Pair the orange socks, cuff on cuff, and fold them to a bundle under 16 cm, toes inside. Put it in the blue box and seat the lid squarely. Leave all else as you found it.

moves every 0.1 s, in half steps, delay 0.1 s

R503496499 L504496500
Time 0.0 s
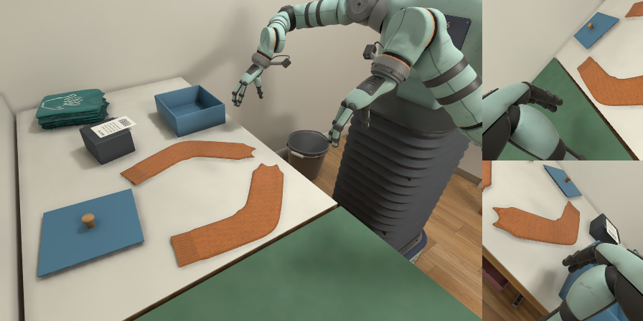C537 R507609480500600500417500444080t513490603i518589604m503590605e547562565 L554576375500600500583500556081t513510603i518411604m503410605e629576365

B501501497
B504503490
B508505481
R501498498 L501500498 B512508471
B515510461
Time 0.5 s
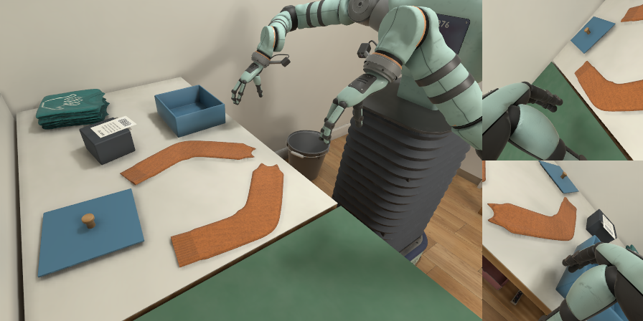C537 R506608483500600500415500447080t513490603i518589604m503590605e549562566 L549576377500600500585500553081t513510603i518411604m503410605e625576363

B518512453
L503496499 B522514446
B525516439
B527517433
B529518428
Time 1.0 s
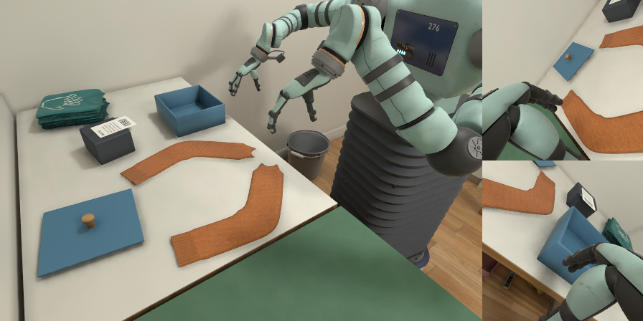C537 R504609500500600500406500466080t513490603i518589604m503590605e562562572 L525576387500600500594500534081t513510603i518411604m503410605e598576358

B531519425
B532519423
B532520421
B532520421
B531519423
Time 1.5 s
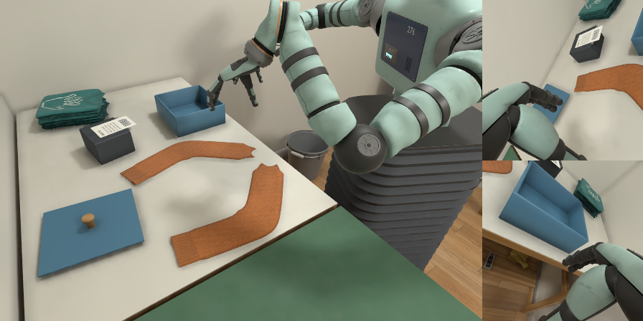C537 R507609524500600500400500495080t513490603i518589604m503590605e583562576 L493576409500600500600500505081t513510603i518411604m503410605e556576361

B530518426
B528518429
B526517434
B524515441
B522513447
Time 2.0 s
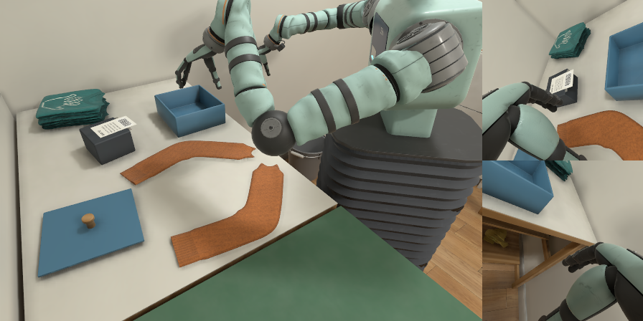C537 R517609544500600500402500522080t513490603i518589604m503590605e605562574 L472576438500600500598500478081t513510603i518411604m503410605e518576375

B518512455
B514510464
B511507473
B507504482
B503502492
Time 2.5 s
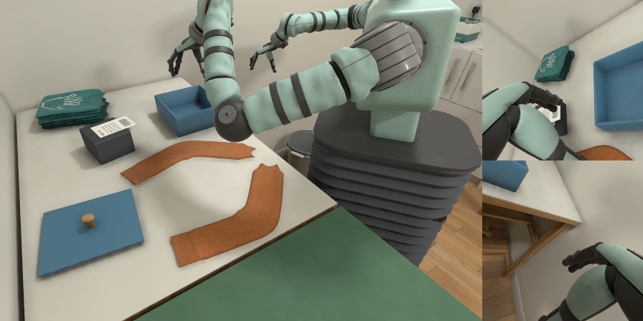C537 R523608554500600500407500536080t513490603i518589604m503590605e616562570 L464576455500600500593500464081t513510603i518411604m503410605e498576387

hold
hold
hold
hold
R496496481500492500500t500501501i500499501m500498500 L498500495500502500500t500499500i500501500m500502500
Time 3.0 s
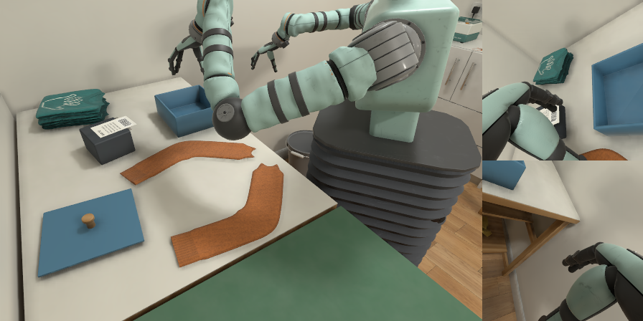C537 R524608554500600500407500537080t513490603i518589604m503590605e617562569 L464576456500600500593500463081t513510603i518411604m503410605e497576389

R493496463500484500500t500507501i500493501m500493500 L495502490500504500500t500493501i500507501m500507500
R490496443500476500500t500511501i500488501m500488500 L492504482500506500500t500489501i500512501m500512500
R487496428500468500500t500514501i500489500m500488500 L489508479502508501500t500486501i500514501m500512500
R486494421500466500500t500513500i500494499m500488500 L487512473502510501500t500487500i500512500m500512500
R486494420500466500500t500512500i500493499m500488500 L482516469500514500500t500488500i500511500m500512500
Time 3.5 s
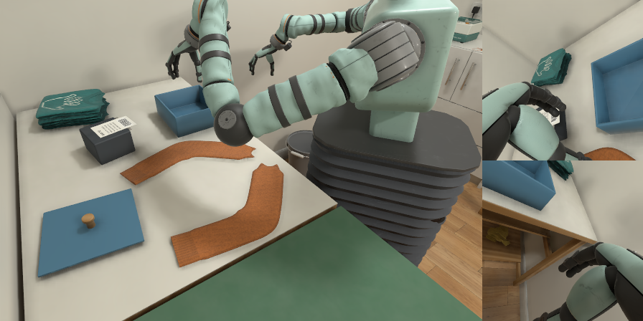C537 R521608541500600500401500516062t513502605i518576606m503578605e613565569 L461578453500600500591500458062t513498605i518424606m504422605e498578386

R486496421500464500500t500512500i500490500m500488500 L479520466500516500500t500488500i500511500m500512500
R486496421500464500500t500512500i500489500m500488500 L478524463500516500500t500488500i500511500m500512500
R486494421500464500500t500504500i500489500m500495500 L477524461500516500500t500495500i500502500m500501500
R486494421499466502500t500503500i500495500m500495500 L475522460500518500500t501484497i500509498m500504499
R486496421497466501500t500499500i500499500m500499500 L476522463502518501500t500499500i500503500m500503500
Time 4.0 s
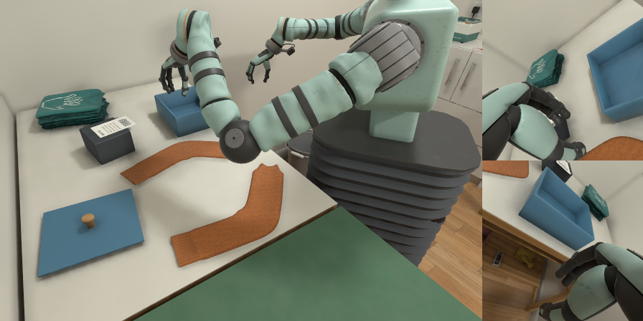C537 R517608519500600501402500482034t513516605i518563606m503563605e601571566 L455585443500600500583500445035t513484605i518437606m504436605e501583377

R486496421498464499500t500509498i500495499m500496499 L476524463500516500500t500495499i500506499m500504499
R486496421500464500500t500501500i500498500m500498500 L477524461499516502500t501485495i500513497m500508498
R486496421500466500500t500506499i500495499m500497499e441524470 L477524461499518502500t500501500i500501500m500501500e513514484
R486496421498466499500t501514497i500490498m500494499 L476524463500518500500t499505501i500496501m500500501e511512487
R486496421498466499500t500499500i500501500m500501500 L476524463500518500500e509506488
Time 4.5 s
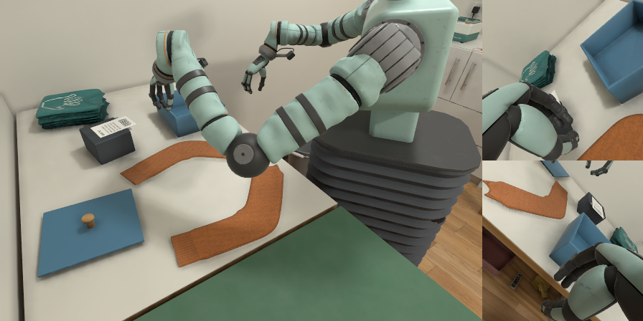C537 R512608497500600501413501450025t513520604i518558605m504559605e586577560 L447593433500600500573500431015t513472602i518447604m504442604e505587370

R486496421499466502500t500496501m500502501 L476522463500518500500
R486496421499464502500i500506501 L476522463500518500500
R487494422498464499500 L478524463500516500500
R487494424498466499500 L478524463499516502500
R487496424500466500500 L478524463499518502500
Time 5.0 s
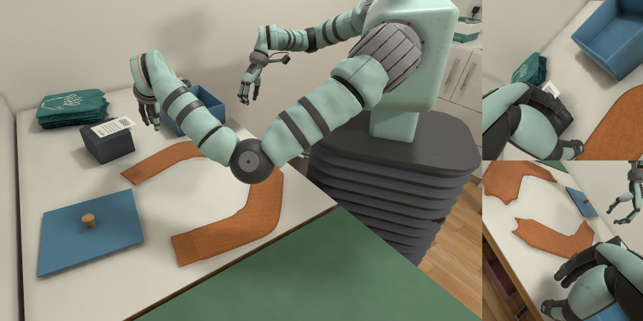C537 R508607475501600500435501424028t513519604i518560605m503560605e569579550 L440600423501600500560500420028t512481604i518441605m504440605e507587366

R487496422500466500500 L477526465500518500500
R486496421499466502500e449506439 L479528466500516500500
R487496424499466502500 L480528469499514502500
R487500428497464501500 L481532471499514502500
R487506433497464501500 L484534475499514502500
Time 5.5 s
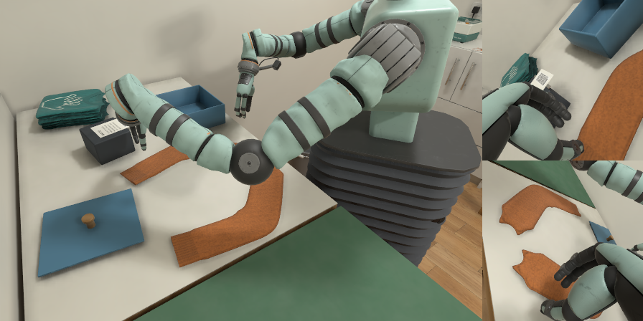C537 R503607454500600501464501407028t513519605i518560605m503560605e554579534 L433609413500600500546500411028t512481604i518441605m504440605e506587365

R491516441500466500500 L487532478500512500500
R492524448500466500500 L488530480500510500500
R494534455499466502500 L493526484499508502500
R496540462499468502500 L495520490499506502500
R496536473499472502500 L497512492
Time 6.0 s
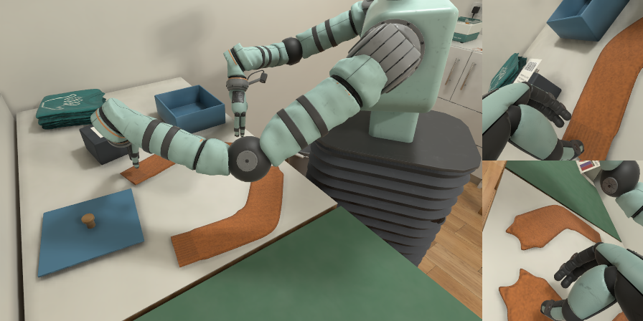C537 R500615438501600500497500400028t513519605i518560605m503560605e545579517 L429619407500600501537501407028t512481604i518441605m504440605e505586367

R499530480499478502500 L498506495498502499500
R502516490
R503502499500498500500
L504496501
hold
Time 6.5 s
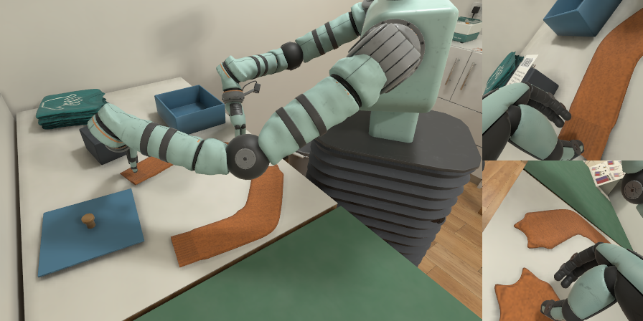C537 R499621434500600500510500400028t513519605i518560605m503560605e544581510 L428620406500600500535500406028t512481604i518441605m504440605e505585368

hold
hold
L504494501
R503494503 L506492502
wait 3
R503506499 L503506499
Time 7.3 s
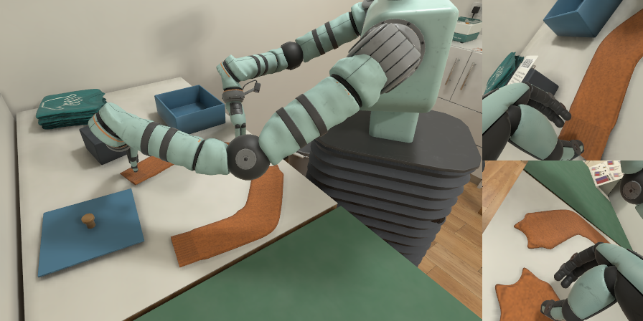C537 R499620435500600500510500400028t513519605i518560605m503560605e544581510 L429620406500600500535500407028t512481604i518441605m504440605e505585367

R503518497 L503518499
R501530496 L501530498
R501536496 L501536496
R501532496499498502500 L501530496
R501522496 L501520498499500502500
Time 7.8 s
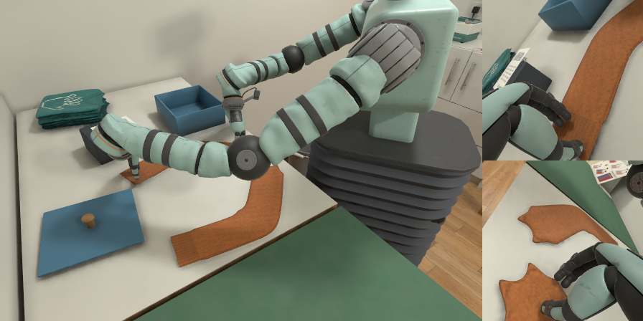C537 R499627434500600500510500400028t513519605i518560605m503560605e546584508 L429627405501600500535500407028t512481604i518441605m504440605e505587369

R503510499 L502508501
hold
L502504501t501500500i500499500
hold
Rt501501500
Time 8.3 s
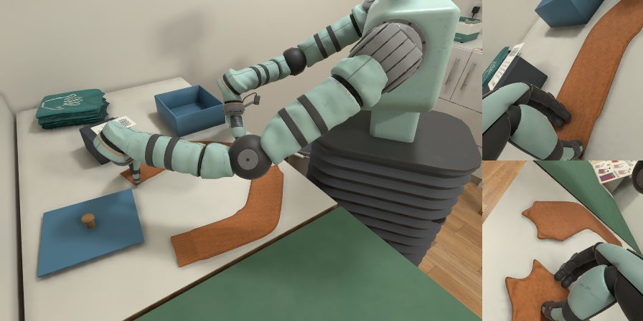C537 R499629433500600500511500401028t512518604i518560605m504559605e546585506 L428630405499600500535500406027t512481604i518441605m504441605e505587369

Rt501504500i500498500m500497500 Lt500498500i500501500m500502500
R501506503t501506500i500496500m500495500 Lt500496500i500504500m500504500
Ri500496500
Rt501501500i500496500m500495500 L503504499t500496500m500504500
Ri500496500m500495500 Lt500496500i500503500m500504500
Ri500496500m500495500 Li500503500
Ri500496500m500495500 Lt500497500m500504500
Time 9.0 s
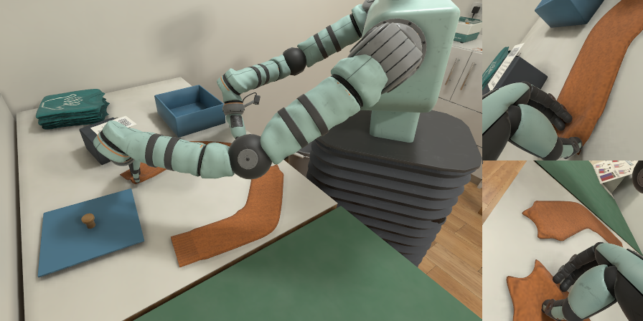C537 R499629433499600500511500401021t512520604i518554605m504553605e546585506 L428630405499600500535500406019t512477604i518445605m504446605e505587370

Ri500496500m500495500 Lt500497501i500503501m500504501
Ri500496500m500495500 Lt500496501i500503501
Ri500496500m500495500 Lt500496500i500504500m500504500
Ri500496500m500495500 Lt500494500i500505500m500505500
Ri500496500m500495500 Lt500493500i500505500m500505500
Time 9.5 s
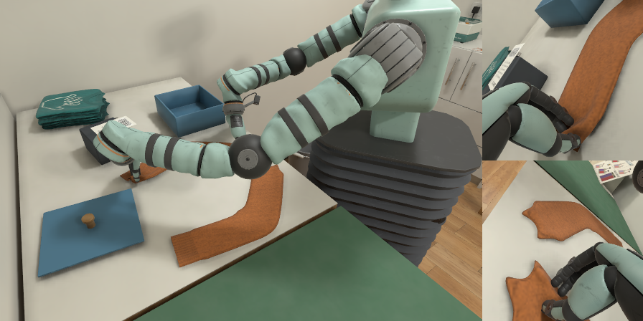C537 R499629433499600500511500401014t512520604i517548605m504546605e546585506 L428629405499600500535500407010t512473605i517450605m504451605e505587370

Ri500496500m500495500 Li500505500m500505500
Ri500496500m500495500 Lt501493499i500505500m500505500
Ri500496500 Lt501493499i500506499m500505499
Ri500496499 Lt501497499i500506499m500506500
Ri500496499 Li500506498m500501499
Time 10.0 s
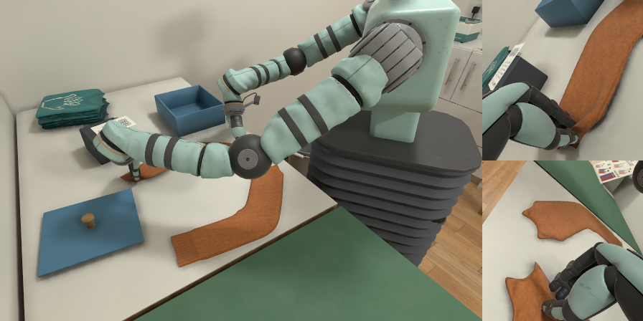C537 R499630433499600500511500401008t512520604i517542605m504538605e546585506 L428629405499600500535500407000t512469606i518455606m504456606e505587369

Rt501507499i500499499 Lt501491497i500504498m500503498
Rt501511498i500498499m500498499 Lt501485496i499506498m500503498
Ri500497499
L503504499
R503494499t501509499 L507492492
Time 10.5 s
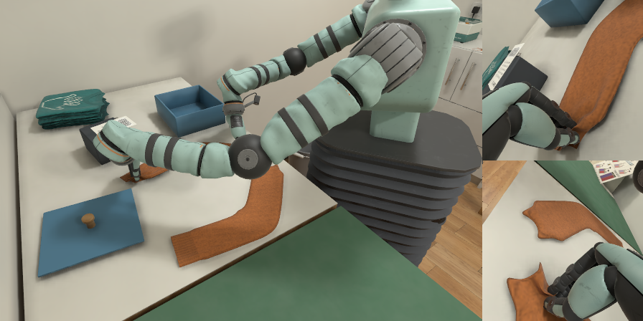C537 R499630433499600500511500401000t512524604i517537604m504537604e546585506 L428629405500600500535500407000t512469606i518456606m503457606e505587369

R507480494i499498499 L514478486i500507497
R512466492500502500500i499497499 L520460482m501505498
R517454489t501508498i499496498 L527448476500502500500t501486496
R520450486 L532444472
R522450483498500499500 L535446466e516500465
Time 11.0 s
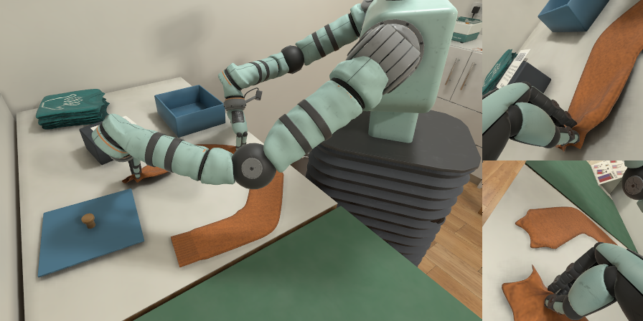C537 R501624431500600501510501400000t512526604i517539605m503537605e545583508 L432623401500600500535500406000t513468606i519456606m504456607e508588363

R527450476 L541450456
R533450470 L548452448
R538448468 L551452445
R542450465e491484486 L553454446
R540450464e490484481 L555454446
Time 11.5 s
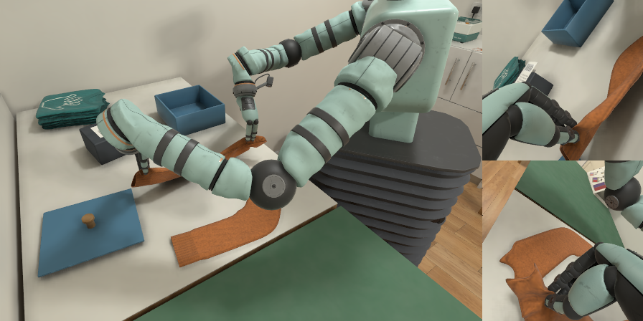C537 R508610424500600500510500400000t512527604i517539604m503538605e542578508 L443609388499600500535500406000t513468606i519455606m504456607e516587348

R540450464 L553452446
R539452466 L551454445
R536456469 L548456448e533478453
R528466477 L540464458e526482465
R521476485 L529474470e520486476
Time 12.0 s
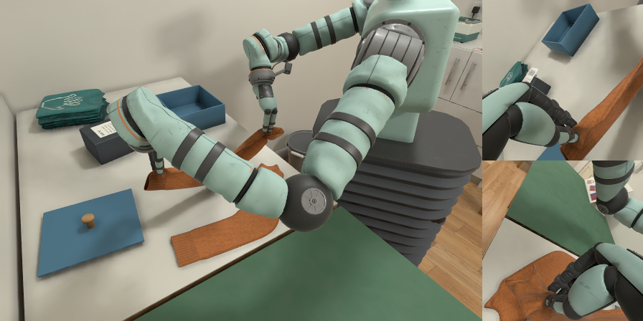C537 R519597414500600500509500400000t512527604i517539604m503538605e538571503 L457597373499600500535500406000t513468606i519455606m504456607e527582332

R511486494 L516484487
hold
hold
hold
hold
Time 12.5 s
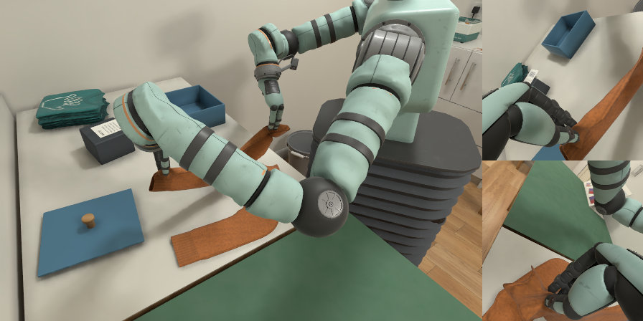C537 R521594412500600500510500400000t512527604i517539604m503538605e537570501 L461594369500600500535500406000t513468606i519455606m504456607e530580329

hold
hold
hold
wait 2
B499500502
B498501505
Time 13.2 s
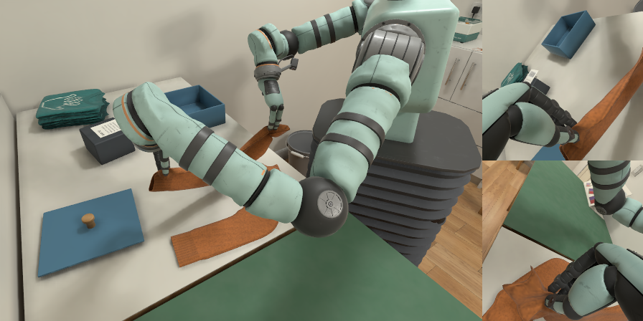C537 R521594412500600500510500400000t512527604i517539604m503538605e537570501 L461594369500600500535500406000t513468606i519455606m504456607e530580329

B497501509
B496502512
B496502514
B496502515
B495502515
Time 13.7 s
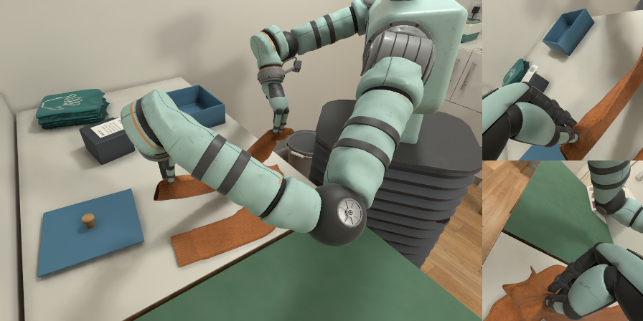C537 R524594406500600500514500401000t512527604i517539604m503538605e536570498 L465594362500600500539500408000t513468606i519455606m504456607e535580325

B495502513
B497501510
B498501506
hold
hold
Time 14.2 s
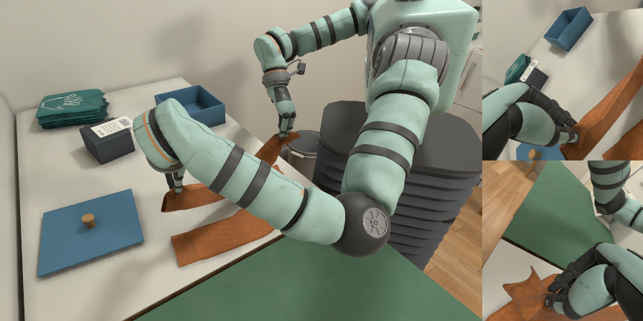C537 R526594402500600500518500402000t512527604i517539604m503538605e535570493 L470594355500600500542500409000t513468606i519455606m504456607e542580320

hold
hold
hold
hold
hold
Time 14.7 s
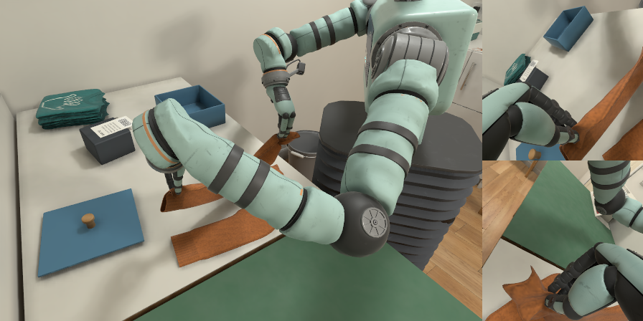C537 R526594402500600500518500402000t512527604i517539604m503538605e535570493 L469594355500600500542500409000t513468606i519455606m504456607e542580320

hold
hold
hold
hold
hold
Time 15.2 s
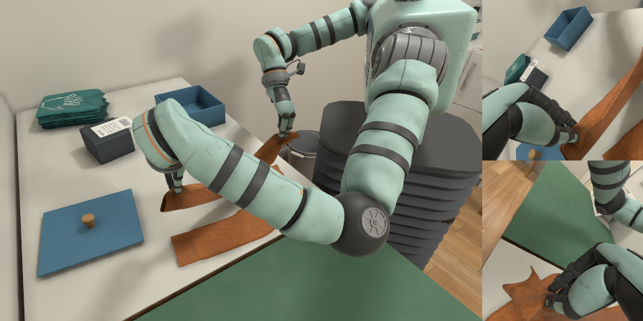C537 R526594402500600500518500402000t512527604i517539604m503538605e535570493 L469594355500600500542500409000t513468606i519455606m504456607e542580320

hold
hold
hold
hold
hold
hold
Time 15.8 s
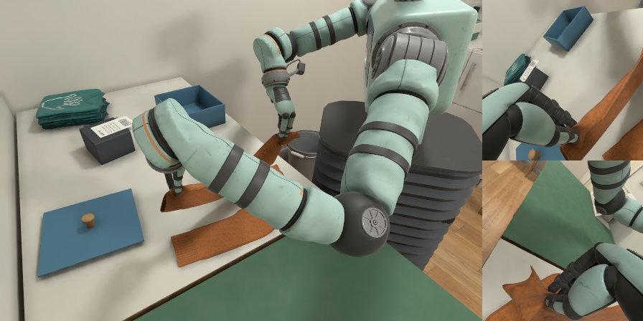C537 R526594402500600500518500402000t512527604i517539604m503538605e535570493 L469594355500600500542500409000t513468606i519455606m504456607e542580320

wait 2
B499499501
B492495509
B480487523
B470481534
B467479536
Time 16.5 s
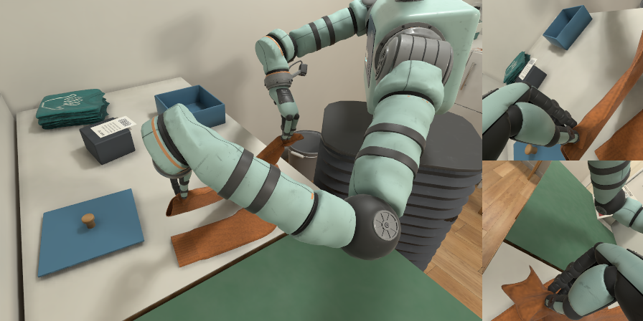C537 R530595401501600500521500402000t512527604i517539604m503538605e538570492 L475595352501600500545500411000t513468606i519455606m504456607e550580319

B474483529
B487492516
B497499510
B502502519
B503503535
